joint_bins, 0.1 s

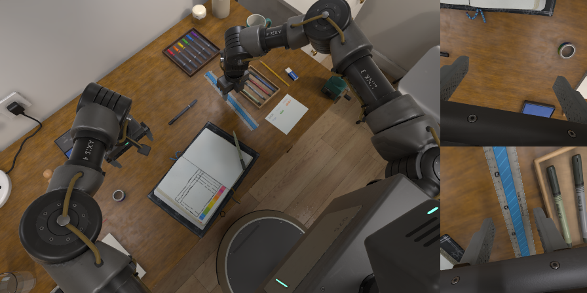R joints 95 27 -125 75 -58 11 -32, 613 -301 54, 4 0 -100, -14 -99 0, 51. L joints 105 4 -116 65 -73 24 151, 624 108 192, 0 0 -100, 0 100 0, 110. Torso joints 696. Camera 261 107 929, 24 -24 -94, -70 -71 0

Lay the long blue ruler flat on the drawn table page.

123 126 125 123 133 128 127 117 128 128 128 129 128 128 128 255 128
